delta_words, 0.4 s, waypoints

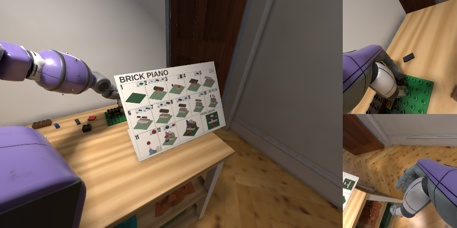R 475 129 43, -75 56 35, 64 48 59, 37, tips 15 21 124, 24 73 125, 6 72 125, -10 40 66. L -241 375 567, 0 100 0, -24 0 -97, 7, tips 15 -30 125, 17 -59 125, 7 -45 63, -10 -43 56. Base. Head 35 35. Camera 399, 0 57 82, 100 0 0

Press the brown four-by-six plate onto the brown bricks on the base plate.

R right 0 open 1t500500500i500499500m500500500r500500500 L right 1 up 26 tipaway 0 open 5t500502499i499495500m500501505r500501505 B500500500 E499500
